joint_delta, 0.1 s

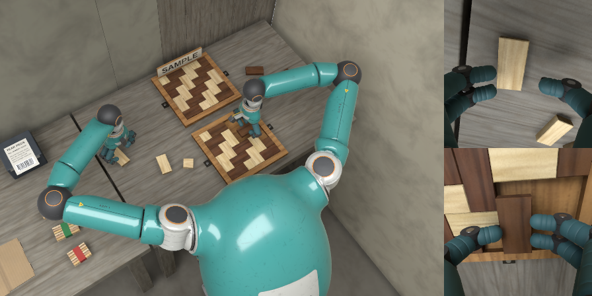R joints 123 71 -79 128 103 -85 72, 403 -138 45, 0 0 -100, 98 20 0, 28, tips 0 -25 130, 12 20 131, -12 20 131. L joints 103 91 -65 114 -80 89 -14, 470 306 37, 0 0 -100, 45 -89 0, 43, tips 0 31 130, 12 -30 131, -12 -30 131. Torso joints 343. Base. Camera -292 314 1423, 42 -22 -88, -37 -93 5

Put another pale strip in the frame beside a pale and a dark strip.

R496492500508495508511485t500505498i500496498m500495498 L490510500495497496443501t500500500i500500500m500501500 B500500500
